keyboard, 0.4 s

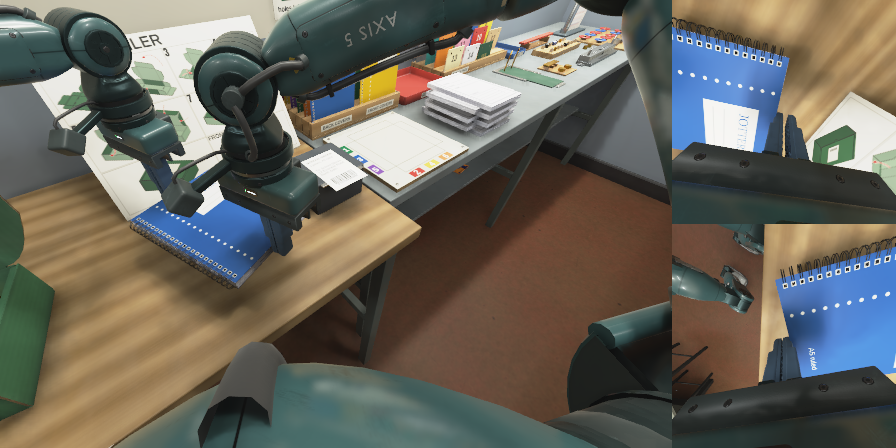R -74 295 246, 3 100 -2, -86 3 51, 0. L -275 296 362, 0 100 0, -86 0 51, 5. Base. Head -14 46. Camera 396, 0 72 69, 100 0 0

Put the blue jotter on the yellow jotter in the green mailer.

R> d31 r3 w14 q16 z15 L> d3 r2 s43 q16 z10
